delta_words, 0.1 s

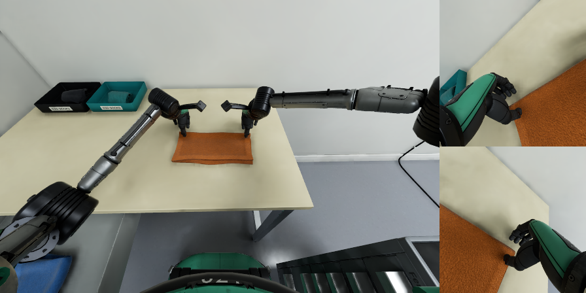R 107 466 465, 0 100 -8, 1 8 100, 36, tips 15 22 124, 21 72 126, 4 72 125, -12 72 121, -27 75 109. L -143 465 470, -1 100 -6, -1 -6 -100, 36, tips 15 -22 124, 21 -72 125, 4 -72 125, -12 -72 122, -28 -74 109. Base. Head 0 44. Camera 1296, 0 78 63, 100 0 0

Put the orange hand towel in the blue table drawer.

R up 4 tipaway 0 open 2t500497500i500502500m500502500r500503500l500503500 L up 4 tipaway 0 open 2t500503500i500497500m500497500r500496500l500496500 B500500500 E500500
